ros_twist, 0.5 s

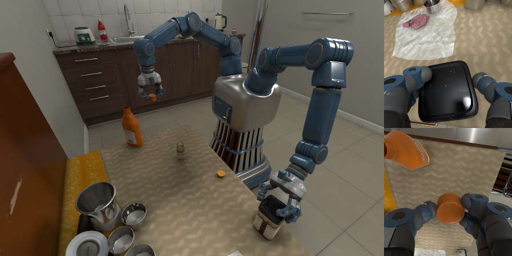R 608 -20 318, 0 0 -100, -100 -6 0, 29, tips 0 -26 115, 15 26 117, -15 26 117. L 415 623 141, 77 16 -62, 9 -98 -15, 64, tips 0 45 116, 15 -31 116, -15 -52 117. Camera 802 794 681, -37 -73 -57, -89 46 -1

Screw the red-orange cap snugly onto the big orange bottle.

right_twist: {linear: {x: 0.000, y: 0.000, z: 0.000}, angular: {x: 0.00, y: 0.00, z: 0.00}}
right_gripper: {position: 0.014}
right_thumb: {thumb_x: 0.000, thumb_y: 0.000, thumb_z: 0.000}
right_index: {index_x: 0.000, index_y: 0.000, index_z: 0.000}
right_middle: {middle_x: 0.000, middle_y: 0.000, middle_z: 0.000}
left_twist: {linear: {x: 0.001, y: 0.000, z: -0.011}, angular: {x: 0.00, y: 0.00, z: 0.00}}
left_gripper: {position: 0.049}
left_thumb: {thumb_x: 0.000, thumb_y: 0.000, thumb_z: 0.000}
left_index: {index_x: 0.000, index_y: 0.000, index_z: 0.000}
left_middle: {middle_x: 0.000, middle_y: 0.000, middle_z: 0.000}
